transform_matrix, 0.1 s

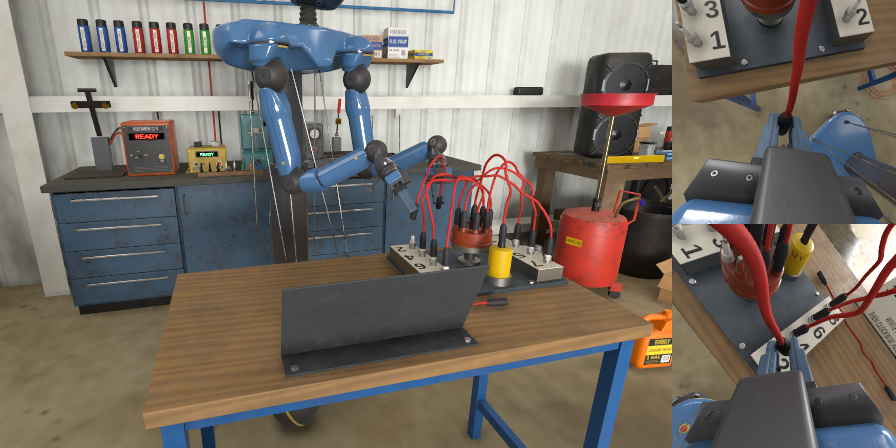R 565 -56 178, 67 1 -74, 45 -80 40, 18. L 500 211 146, 35 -40 -85, -79 -62 -3, 18. Base. Camera 1274 -1111 515, -67 68 -30, 71 70 0
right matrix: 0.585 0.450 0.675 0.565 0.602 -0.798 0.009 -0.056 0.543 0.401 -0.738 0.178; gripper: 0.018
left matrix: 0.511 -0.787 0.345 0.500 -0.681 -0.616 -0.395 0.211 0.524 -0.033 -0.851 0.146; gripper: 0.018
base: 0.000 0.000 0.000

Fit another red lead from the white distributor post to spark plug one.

right matrix: 0.668 0.266 0.695 0.591 0.404 -0.914 -0.039 -0.009 0.625 0.306 -0.718 0.206; gripper: 0.000
left matrix: 0.512 -0.746 0.427 0.560 -0.598 -0.666 -0.446 0.225 0.617 -0.027 -0.787 0.163; gripper: 0.000
